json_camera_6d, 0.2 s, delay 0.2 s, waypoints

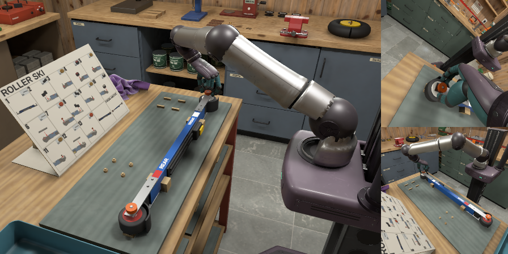R 69 -142 1275, -1 84 55, 91 24 -35, 33, tips 15 23 124, 24 71 126, 6 71 126, -10 40 64, -22 40 58. Base. Camera 676, 1 -83 -55
{"arm": {"position": [0.069, -0.142, 1.275], "rotation": [0.424, -0.492, 0.761, 0.906, 0.244, -0.347], "gripper": 0.033, "thumb": [0.015, 0.023, 0.124], "index": [0.024, 0.071, 0.126], "middle": [0.006, 0.071, 0.126], "ring": [-0.010, 0.040, 0.064], "little": [-0.022, 0.040, 0.058]}, "base": [0.000, 0.000, 0.000]}

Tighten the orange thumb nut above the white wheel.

{"arm": {"position": [0.070, -0.143, 1.273], "rotation": [-0.574, -0.454, 0.681, 0.819, -0.316, 0.479], "gripper": 0.034, "thumb": [0.015, 0.023, 0.124], "index": [0.024, 0.071, 0.126], "middle": [0.006, 0.070, 0.126], "ring": [-0.010, 0.040, 0.065], "little": [-0.021, 0.039, 0.060]}, "base": [0.000, 0.000, 0.000]}
